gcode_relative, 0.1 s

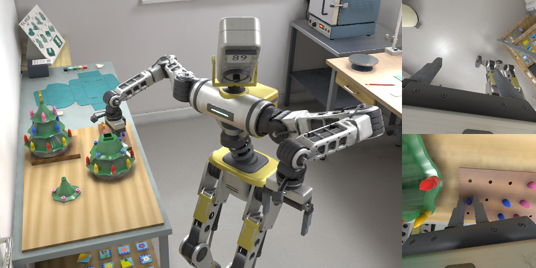R 162 -536 850, 0 0 -100, -26 -97 0, 21. L 359 435 1105, 0 0 -100, 0 -100 0, 110. Base. Camera 1221 917 1942, -64 -58 -51, -67 74 0

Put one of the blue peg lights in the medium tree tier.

T1 G91 G1 X-0.1 Y-0.1 Z-2.3
